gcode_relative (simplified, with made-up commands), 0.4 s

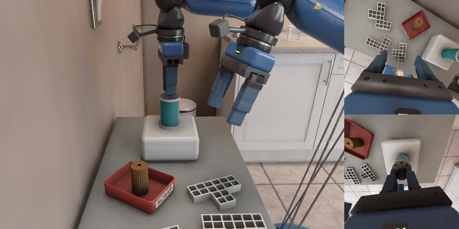R 542 127 185, 0 0 -100, 42 -91 0, 28. L 385 299 213, 31 19 -93, 53 -85 0, 76. Base. Camera 354 809 428, 23 -88 -41, -97 -26 1

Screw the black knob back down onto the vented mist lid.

T1 G91 G1 X0.1 Y0.0 Z-0.9 A-0.1 B0.0 C-34.8 S0.0
